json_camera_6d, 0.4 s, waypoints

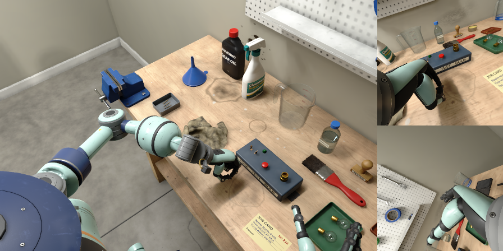R 278 192 589, 31 -78 54, 95 26 -18, 96, tips 15 -12 123, 21 106 124, 4 106 125, -13 107 122. L 140 174 970, 26 79 55, -82 49 -31, 0, tips 17 -36 106, 19 -53 108, 6 -44 67, -10 -42 59. Camera 1779, -10 -64 -76
{"right": {"position": [0.278, 0.192, 0.589], "rotation": [-0.003, -0.565, -0.825, 0.950, 0.256, -0.179], "gripper": 0.096, "thumb": [0.015, -0.012, 0.123], "index": [0.021, 0.106, 0.124], "middle": [0.004, 0.106, 0.125], "ring": [-0.013, 0.107, 0.122]}, "left": {"position": [0.140, 0.174, 0.970], "rotation": [0.516, 0.365, -0.775, -0.815, 0.488, -0.312], "gripper": 0.000, "thumb": [0.017, -0.036, 0.106], "index": [0.019, -0.053, 0.108], "middle": [0.006, -0.044, 0.067], "ring": [-0.010, -0.042, 0.059]}}

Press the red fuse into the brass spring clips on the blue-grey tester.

{"right": {"position": [0.278, 0.191, 0.589], "rotation": [-0.004, -0.564, -0.826, 0.950, 0.256, -0.179], "gripper": 0.096, "thumb": [0.015, -0.012, 0.123], "index": [0.021, 0.106, 0.124], "middle": [0.004, 0.106, 0.125], "ring": [-0.013, 0.107, 0.122]}, "left": {"position": [0.176, 0.104, 0.966], "rotation": [0.516, 0.365, -0.775, -0.815, 0.487, -0.313], "gripper": 0.001, "thumb": [0.018, -0.038, 0.105], "index": [0.019, -0.051, 0.106], "middle": [0.006, -0.044, 0.068], "ring": [-0.010, -0.042, 0.060]}}
